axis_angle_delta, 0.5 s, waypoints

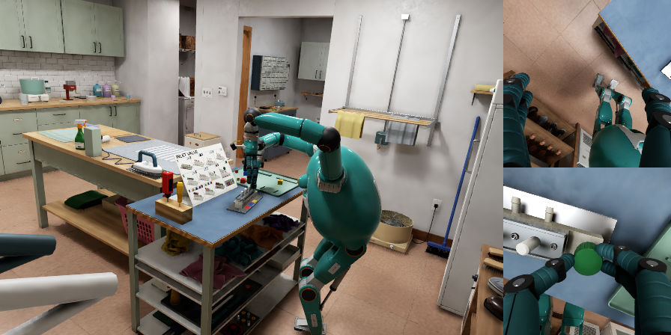R 453 -140 916, 6 1 -100, 10 -99 0, 26, tips 0 -23 145, 12 18 146, -12 22 146. L 398 426 1156, 0 0 -100, 35 -94 1, 126, tips 0 75 145, 12 -74 147, -12 -74 147. Base. Camera 197 1747 1597, 14 -95 -29, -98 -16 7

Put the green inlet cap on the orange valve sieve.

right position: -0.1 -0.2 0.1; rotation: -0.84 0.14 0.53 0.3; gripper: 3.4; thumb: 0.0 -0.5 0.0; index: 0.0 0.5 0.0; middle: 0.0 0.5 0.0
left position: 0.0 0.1 0.0; rotation: -0.48 -0.22 -0.85 0.4
base: 0.0 0.0 0.0
